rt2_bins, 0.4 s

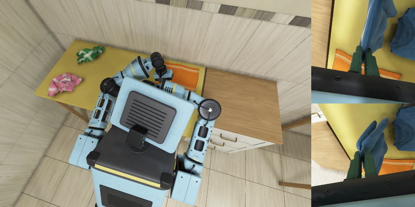R 458 -48 1008, 25 -41 -88, 6 91 -41, 8. L 566 -49 1006, -15 -41 -90, -3 91 -41, 7. Base. Camera 65 -104 1787, 41 12 -90, 26 -96 -1

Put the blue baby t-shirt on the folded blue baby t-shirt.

0 128 129 124 126 127 128 239 128 130 124 127 128 128 245 128 128 128
